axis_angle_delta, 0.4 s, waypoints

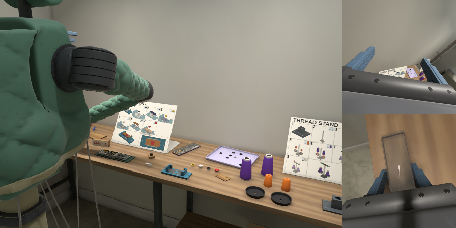R 600 450 23, 3 56 -82, 100 -5 0, 58. L 758 458 678, 71 -69 -12, -63 -71 33, 110. Base. Camera -614 -808 711, 87 39 -29, 41 -91 -1

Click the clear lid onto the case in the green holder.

right position: 0.0 0.0 2.6; rotation: -0.35 0.92 0.15 0.1; gripper: 5.5
left position: 0.0 0.0 0.0
base: 0.0 0.0 0.0
